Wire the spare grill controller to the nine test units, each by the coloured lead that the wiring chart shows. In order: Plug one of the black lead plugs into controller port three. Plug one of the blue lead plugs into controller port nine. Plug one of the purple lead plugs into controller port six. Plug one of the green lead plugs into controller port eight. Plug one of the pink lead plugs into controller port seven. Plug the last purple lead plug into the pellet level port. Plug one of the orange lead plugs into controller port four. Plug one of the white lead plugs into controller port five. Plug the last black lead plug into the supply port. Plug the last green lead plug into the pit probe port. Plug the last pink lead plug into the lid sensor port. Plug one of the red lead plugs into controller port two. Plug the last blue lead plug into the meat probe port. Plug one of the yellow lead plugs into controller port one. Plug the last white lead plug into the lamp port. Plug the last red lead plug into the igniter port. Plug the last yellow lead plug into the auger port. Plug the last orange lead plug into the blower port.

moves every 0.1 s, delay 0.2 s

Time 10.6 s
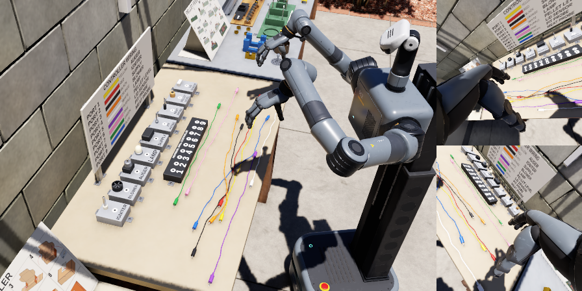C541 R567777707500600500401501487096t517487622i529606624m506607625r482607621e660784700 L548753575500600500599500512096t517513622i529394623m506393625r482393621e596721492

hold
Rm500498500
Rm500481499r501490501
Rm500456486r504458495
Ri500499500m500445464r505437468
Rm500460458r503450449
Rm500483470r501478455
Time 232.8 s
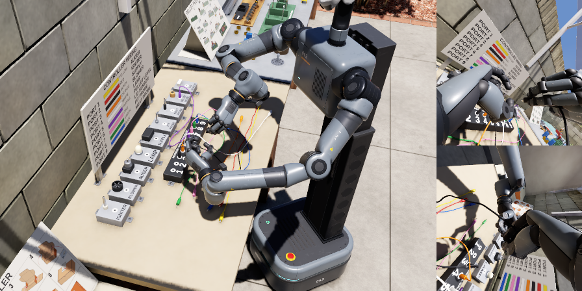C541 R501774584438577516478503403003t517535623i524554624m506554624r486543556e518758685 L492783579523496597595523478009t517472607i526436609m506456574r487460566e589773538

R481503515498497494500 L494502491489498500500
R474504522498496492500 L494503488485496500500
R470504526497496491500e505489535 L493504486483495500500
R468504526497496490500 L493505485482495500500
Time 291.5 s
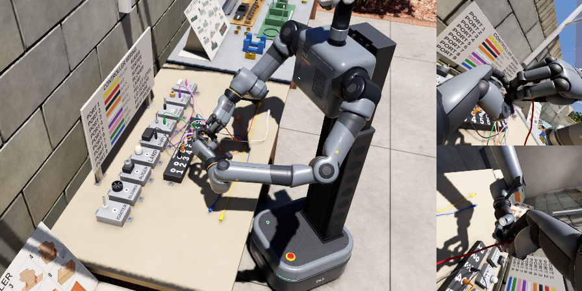C541 R501776584443582510481499402003t517534623i524554625m506554624r487541557e542786675 L498779589524495597595523478000t515465607i525445610m506455563r486457556e596775535

Lt500502500i500498500
R502498500 L498502499t500502500i500497500
R503496500 L496505498t501504500i501495500m500500501r500500501
R503495499 L493506490t502507500i501492500m500501505r500501505
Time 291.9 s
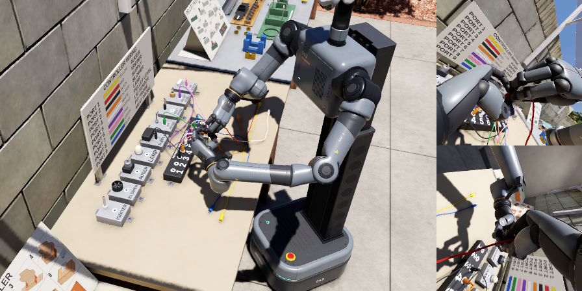C541 R501776585443582511481499402003t517534623i524554625m506554624r487542557e542786675 L497779589524495597595523478002t515468608i525443610m506455563r486457556e596775535

R503495499 L492506480t502504500i501494499m500500506r500503506
L492505477t501500500i500497499m500500506r500502507
L493503479m500500506r500501505
L496502487t501499500r500500504
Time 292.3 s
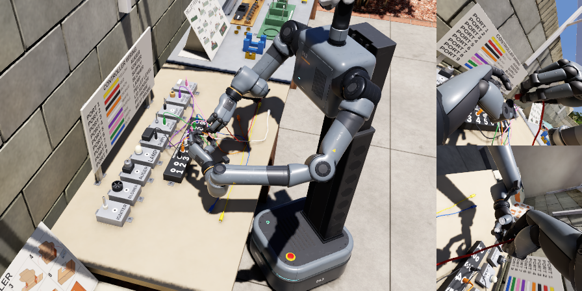C541 R502774585443582511481499402003t517534623i524553625m506554624r487542557e542786674 L495782585524495597595523478011t516474608i526436610m506456568r487459561e593774536

Lm500501504
hold
hold
hold
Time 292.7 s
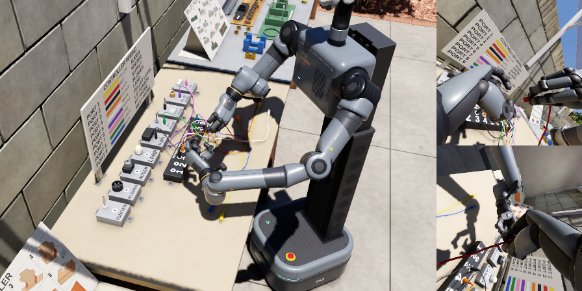C541 R502774584443582511481499402003t517534623i524553625m506554624r487542557e542786673 L493783579524495597595523478010t517472608i526435609m506456574r487460566e589772537

R497500500499501499500 L500500498497500501500
R494501501498503497500 L500501495494499501500
R489503503497505495500 L501502490489498501500
R484504504495506493500 L503503485485498501500
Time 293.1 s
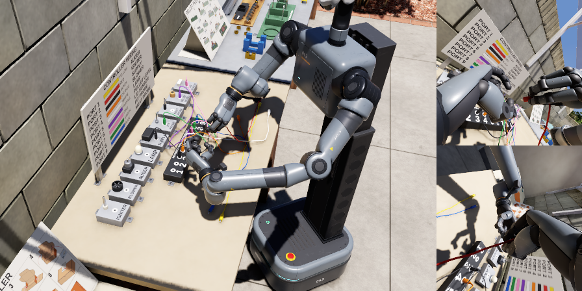C541 R502774584444582511480499402003t517534623i524553625m506554624r487542557e542786673 L493783579524497597595523478010t517472608i526435609m506456575r487460566e589771536

R482505504494507492500 L504504482483498501500
R481505505494508492500 L503504482482497502500
R480504505494509492500 L503505482482497502500
R480505505494509492500t501516494i499490496m500492496r500501500 L504505482482497502500e512485481
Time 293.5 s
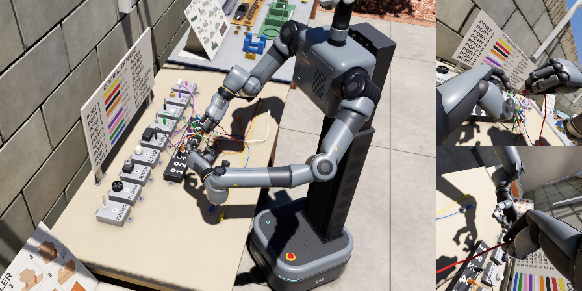C541 R496776586453588510471495404003t517534623i524553625m506554624r487542557e543786673 L494785573521517596595519476010t518472608i526435609m506456575r487460567e593768530

R480505505494508492500 L504504482482497501500
R480505505494508492500 L503504482482497501500
R481506504494508492500e494496502 L503505482482497502500
R480507504494508492500e490494508 L504506483482497502500
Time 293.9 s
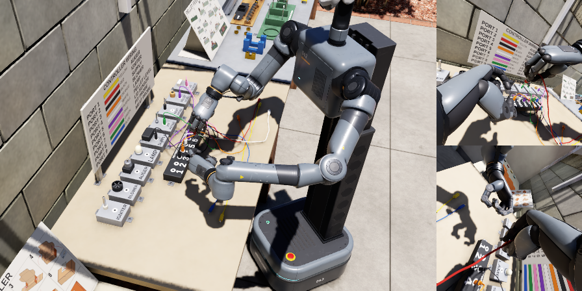C541 R487778587466594507458491410003t517534623i524553625m506554624r486543557e544787671 L495788565516543589596515476010t518472608i526435609m506456575r487460567e598762522

R480510506494508492500e494497505 L504505483482497502500
R480512506494508492500 L504505483481497502500
R481515505494509492500 L504507484481497501500
R481515504494509492500 L503509484482497501500
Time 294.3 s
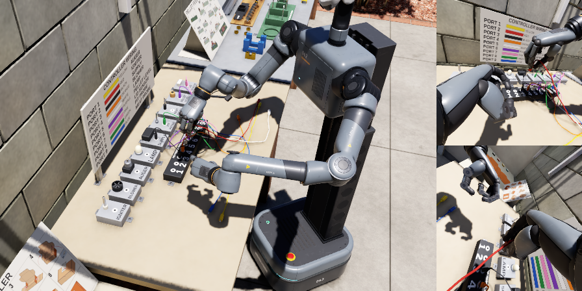C541 R479782589479598502446490416003t517534623i524553625m506554624r486543557e541785672 L496792556510566575597511477010t518472608i526435609m506456575r487460567e603756516

R481517505494508492500 L503514485482497502500
R482517505494507493500 L503519485482497502500
R487521504496505495500 L503522486482497501500
R492524502498503497500e501501509 L503523487482497501500
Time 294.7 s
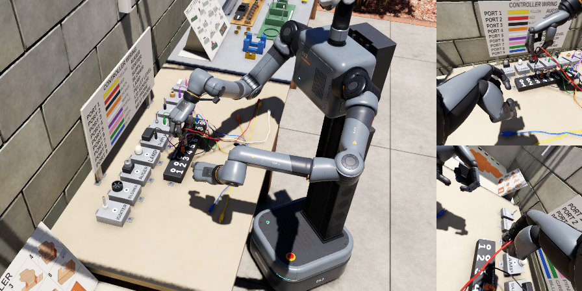C541 R471788591491600495435491425003t517534623i524553625m506554624r486543557e542785671 L498797548506584554598506479010t518472608i526435609m506456575r487460567e607751513

R496528501499502499500e500501515 L503524487482497502500
R499531501e504503512 L503525487482497502500
R500530500 L503528490483497502500
R500527500 L502530493485497501500
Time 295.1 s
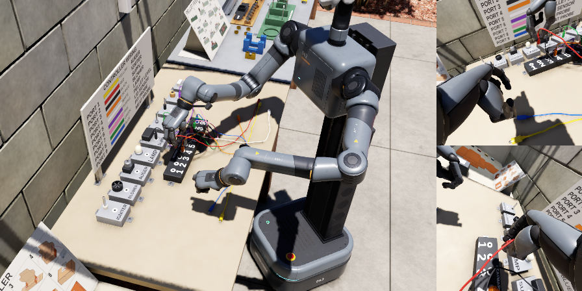C541 R467799592497600492430492429003t517534623i524553625m506554624r486543557e542786674 L499807541503596529598503482010t518472608i526435609m506456575r487460567e610749511

R501524499 L501532497488498501500
R501519500 L500531499491499501500
R500514501 L501525500494499501500
R500508500 L501516500496499501500
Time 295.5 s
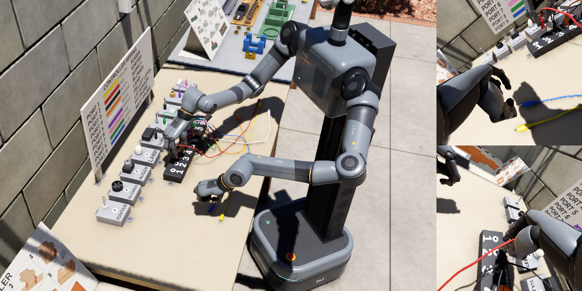C541 R467811592496600491430491429003t517534623i524553625m506554624r486543557e545788676 L500820537500600508599501486010t518472608i526435609m506456575r487460567e610753513

R500503500 L500508500
L500502501499500500500
hold
L500499500
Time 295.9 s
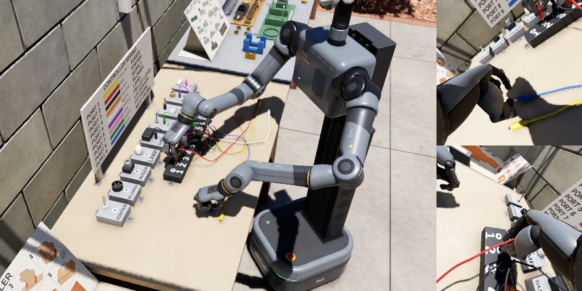C541 R467815592496600491430491429003t517534623i524553625m506554624r486543557e546789676 L500828537499600502599501487010t518472608i526435609m506456575r487460567e610758515

hold
hold
R500501500499500499500 L502504502499500499500e498497499
R500503500 L503509504499500498500e497501501
R500504501498500499500 L504513505499500497500
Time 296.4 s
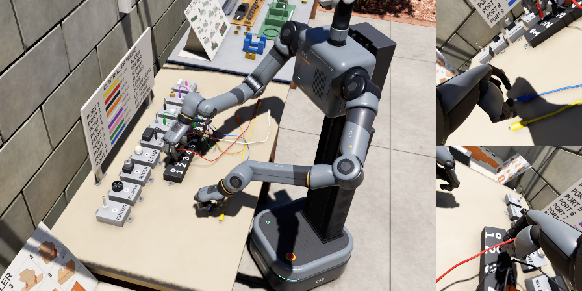C541 R467815592496600491430491429003t517534623i524553625m506554624r486543557e546789676 L500828537500600501599501487010t518472608i526435609m506456575r487460567e610758515

R500504501 L504515505499500497500
R500503501 L503513503
R501503500 L502511502
R501503500 L500508500
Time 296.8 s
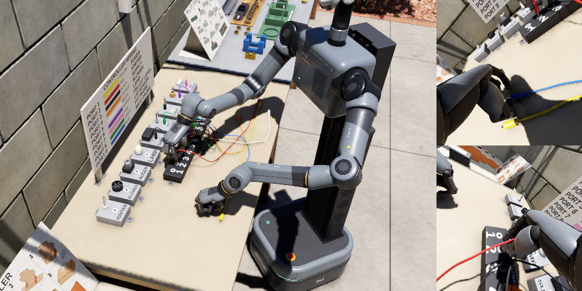C541 R467817592498599489430491429003t517534623i524553625m506554624r486543557e547789677 L501832539503600500599497487010t518472608i526435609m506456575r487460567e608759516

R501504500 L500505499
R500504500 L500502500
R500504500
hold
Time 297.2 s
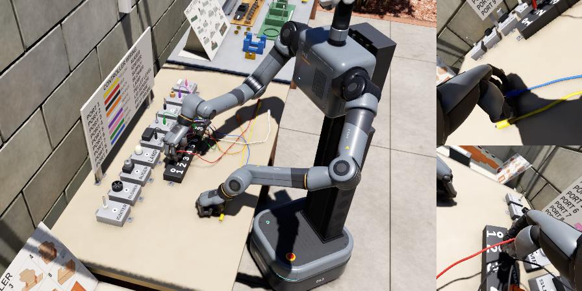C541 R467818592498599489430490429003t517534623i524553625m506554624r486543557e547789677 L502837539503600499599497487010t518472608i526435609m506456575r487460567e608761518

hold
R500506501t502519494i499488496m500491496
R500509501t502520493i499487495m500490495 Li500500501
R500511502
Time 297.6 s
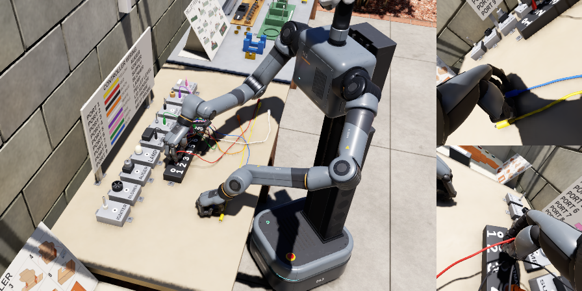C541 R467818592497599489430490429003t517534623i524553625m506554624r486543557e547789677 L502837539503600499599497487010t518472608i526435609m506456575r487460567e608761518

R500513502
R500516502
R500517502 Li500501500
hold
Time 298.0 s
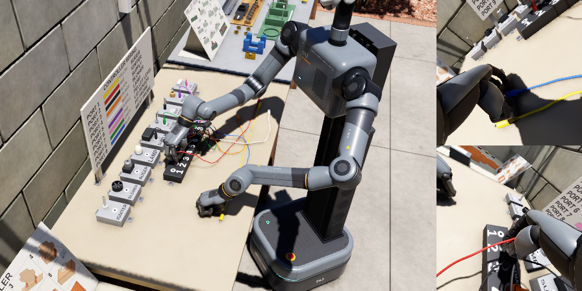C541 R467819592497599488430489429002t517535623i524552625m506554624r486543557e547789677 L502837540503600499599497487010t518472608i526435609m506456575r487460567e608761518

R500513502
hold
hold
Lt500496500i500505500
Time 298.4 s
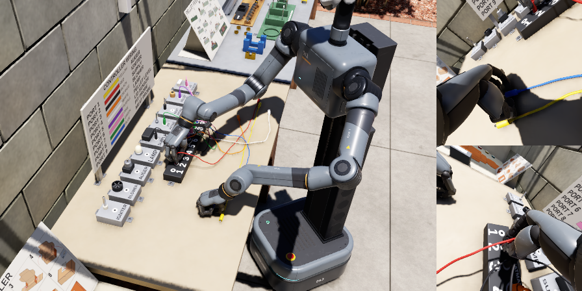C541 R467820592496599488430489429002t517535623i524552625m506554624r486543557e548790677 L502837540503600499599497487009t518472608i526436609m506456575r487460567e608761518

hold
Lt500496500i500505500
Li500505500
Li500505500
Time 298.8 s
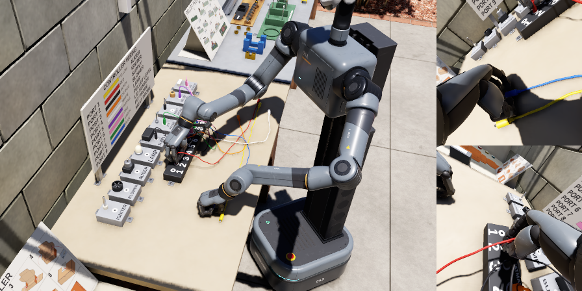C541 R467820592496599488430489429002t517535623i524552625m506554624r486543557e548790677 L502837540503600499599497487004t518469608i525440609m506456575r487460567e608761518

Lt500502500i500501500
L498502499t500499498i500502498m500500498r500500499
Lt501497498m500500497r500500497
L498502500t501495498i500504498m500500497
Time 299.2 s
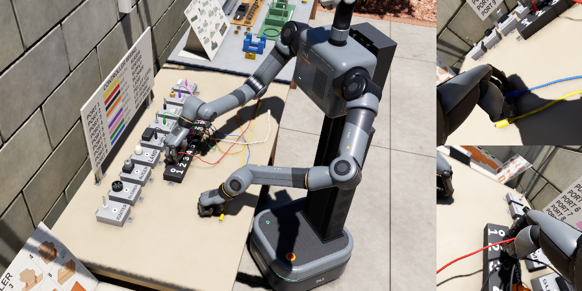C541 R467820592496599488430489429002t517535623i524552625m506554624r486543557e548790677 L502837540503600499599497487003t517469608i525443609m506456575r487460566e608761518

L498502500m500500497r500500497
Lt500496499m500500497r500500497
L498503500i500503499m500500497r500500497
Lm500500497r500500497
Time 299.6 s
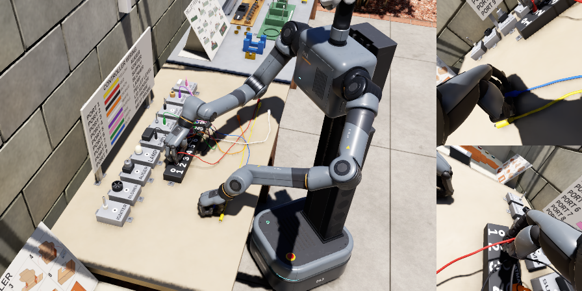C541 R467820592496599488430489429002t517535623i524552625m506554624r486543557e548790677 L502837540503600499599497487001t518468607i525444608m506456571r487460563e608761518

Lm500500497
hold
Lm500499498r500499499
hold
hold
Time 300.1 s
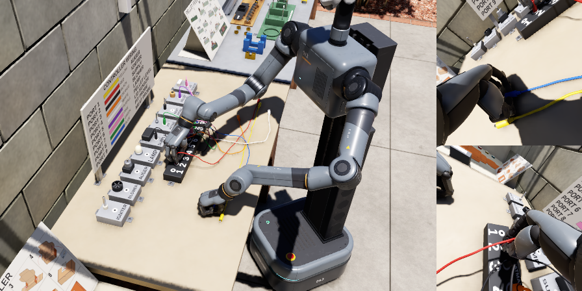C541 R467820592496599488430489429002t517535623i524552625m506554624r486543557e548790677 L502837540503600499599497487001t517468607i525444608m506456566r487459559e608762518

Lm500500499r500499499
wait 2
R500506501500500499500t502518494i499490496m500491496 L499498499t501494498i499505498
R500501500t501508498i500501499m500500499r500498504 L499492499t502490496i499508496
R500500500t500496500i501510499m500510500r500499505 L498484499503500500500t502490496i499509495r500500499
R500500500500500500500t500492501i501515501m500513501r500497507 L499477500507501499500t502489496i499510495m500500499r500499499
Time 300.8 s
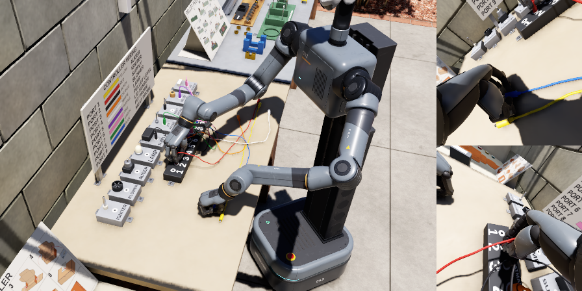C541 R467820592497599488430489429002t517535623i524552625m506554624r486543557e548790677 L502836539503600499599496487001t517467607i525444609m506455565r487458558e608761518

R500497499t500490501i501515500m500513501r500499507 L500472503511502499500
R500493499t500493501i501508500m500506501r500499505 L499470505514502499500
R500484500t500498500i500502499m500501500 L499472510517502499500i499510494r500500499
R500474501 L499474513518503498500
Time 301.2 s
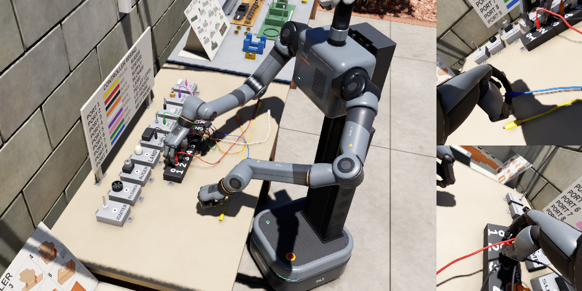C541 R467819592497599488430489429025t517526624i525568625m506568625r487540565e548790677 L502826541504599511599497485000t516466607i525445609m506455564r486457557e609756514

R500466501i500499500 L499474515519503498500
R501460500 L498473516519502499500
R504457498501498502500 L498475517519502499500
R508456497503497504500 L499476517519503498500
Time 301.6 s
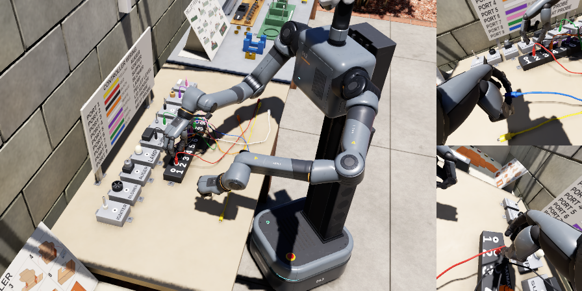C541 R467807592497599488430489429026t517526624i525568624m506568625r487540567e546788677 L501814547507593537598501481000t516466607i525445609m506455564r486457556e609752513

R513458496505495506500 L499476516519503498500
R518459495507493508500 L499476517519503499500
R521460495508491510500 L499478518519503499500
R522461494508491510500 L498481519519503498500
